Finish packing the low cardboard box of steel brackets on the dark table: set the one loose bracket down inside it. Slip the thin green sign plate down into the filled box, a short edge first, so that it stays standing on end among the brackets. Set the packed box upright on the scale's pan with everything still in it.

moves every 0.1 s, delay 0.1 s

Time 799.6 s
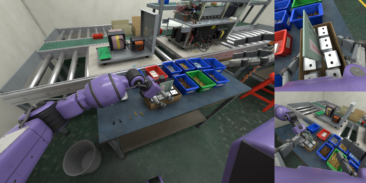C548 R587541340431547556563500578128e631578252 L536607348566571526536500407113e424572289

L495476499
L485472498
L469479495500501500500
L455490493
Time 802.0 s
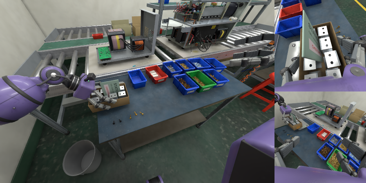C548 R587541340431547556563500578128e631577252 L459598338567571521530500405113e378559251

L480500527501502500500
L478500529501502500500
L480502526
L484504521
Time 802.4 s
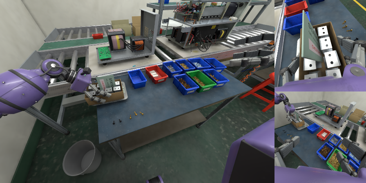C548 R587541339431547556563500578128e631577251 L450598350568570519526500404113e382560258

L488507515
L491508511
L495507506500500500500
L498505502
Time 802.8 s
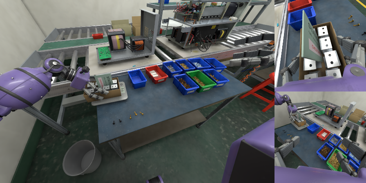C548 R587541340431547556563500578128e631577251 L446602355568571519527500404113e385562262

hold
hold
hold
L500501500500500500515
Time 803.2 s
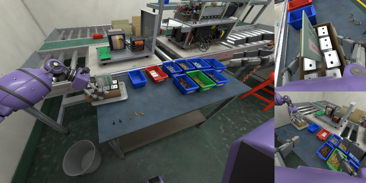C548 R587541340431547556563500578128e631577252 L446603355568571519526500404113e385562262

hold
hold
hold
hold
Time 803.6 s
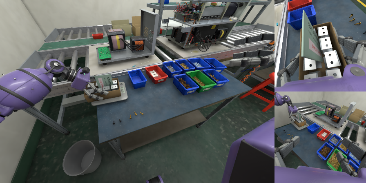C548 R587541340431547556563501578128e631577252 L446603356568571519526500404128e385562262

hold
L499499499
L495493498
L491486498
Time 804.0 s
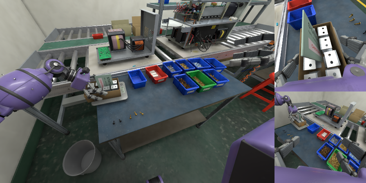C548 R587541340431547556563501578128e631577252 L445602355568571519527500404128e384561261

L487477497
L484470496500500499500
L484461496500500498500
L486454496500500496500
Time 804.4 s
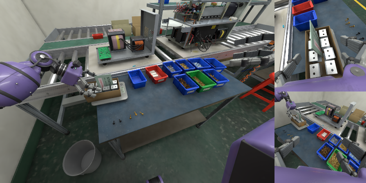C548 R587541340431547556563500578128e631577252 L439589353569570519527500404128e381556259

L488450497501500496500
L489452497501501496500
L493463498501501496500
L495477499e497488498
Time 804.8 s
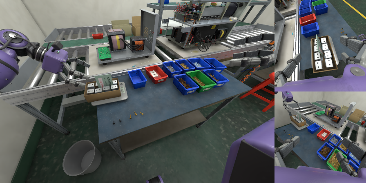C548 R587541340431547556563500578128e631577252 L434569352573565520526500404128e379548258

L498489500
hold
L500501500
hold
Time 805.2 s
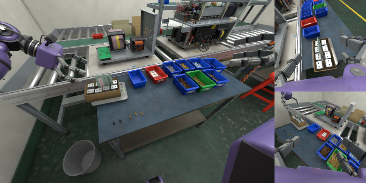C548 R587541340431547556563501578128e631577252 L434566352574565520526500404128e378546258

hold
hold
hold
hold
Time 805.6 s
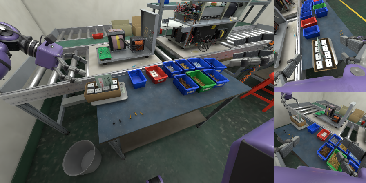C548 R587541340431547556563501578128e631577252 L433566352574565520526500404128e378546258

hold
hold
hold
hold
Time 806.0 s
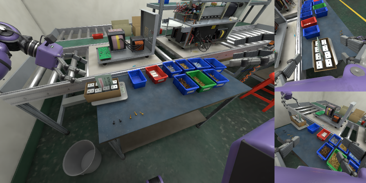C548 R587541340431547556563500578128e631577252 L433566352574565520526500404128e378546258

done
